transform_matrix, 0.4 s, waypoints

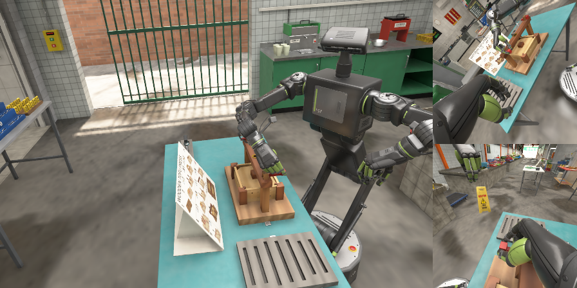R 482 77 227, -47 32 -83, 53 85 3, 5, tips 16 33 124, 15 60 126, 7 45 63, -10 43 56, -22 42 51. L 403 381 310, 1 0 -100, -50 87 -1, 19, tips 15 -30 125, 24 -64 126, 6 -64 125, -10 -41 66, -22 -39 59. Base. Camera 1233 695 903, -50 -71 -49, -80 60 -6
right matrix: -0.707 0.531 -0.466 0.482 0.426 0.847 0.318 0.077 0.564 0.026 -0.826 0.227; gripper: 0.005; thumb: 0.016 0.033 0.124; index: 0.015 0.060 0.126; middle: 0.007 0.045 0.063; ring: -0.010 0.043 0.056; little: -0.022 0.042 0.051
left matrix: -0.867 -0.497 0.007 0.403 -0.497 0.867 -0.002 0.381 -0.006 -0.005 -1.000 0.310; gripper: 0.019; thumb: 0.015 -0.030 0.125; index: 0.024 -0.064 0.126; middle: 0.006 -0.064 0.125; ring: -0.010 -0.041 0.066; little: -0.022 -0.039 0.059
base: 0.000 0.000 0.000

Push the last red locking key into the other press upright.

right matrix: -0.708 0.537 -0.460 0.495 0.428 0.843 0.326 0.070 0.562 0.034 -0.826 0.223; gripper: 0.000; thumb: 0.017 0.046 0.120; index: 0.018 0.046 0.120; ring: -0.010 0.042 0.056; little: -0.021 0.041 0.051
left matrix: -0.867 -0.497 0.007 0.403 -0.497 0.868 0.000 0.381 -0.006 -0.004 -1.000 0.310; thumb: 0.015 -0.029 0.125; little: -0.021 -0.039 0.059
